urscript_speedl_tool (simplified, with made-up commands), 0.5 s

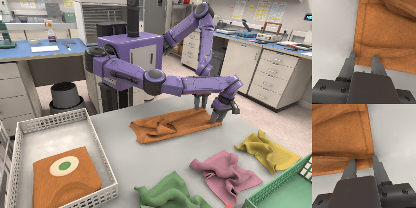R 333 510 733, -5 99 13, 91 0 41, 38. L 276 510 854, 6 99 -12, -91 1 -40, 38. Base. Camera 1319, 3 51 86, 100 -5 0

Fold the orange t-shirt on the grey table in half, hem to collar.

right: speedl(in_tool([0.000, -0.001, 0.014, 0.00, 0.00, 0.00]), a=5)
right: rq_move(151)
left: speedl(in_tool([0.001, 0.000, 0.011, 0.00, 0.00, 0.00]), a=5)
left: rq_move(151)
set_base([0.000, 0.000, 0.000])
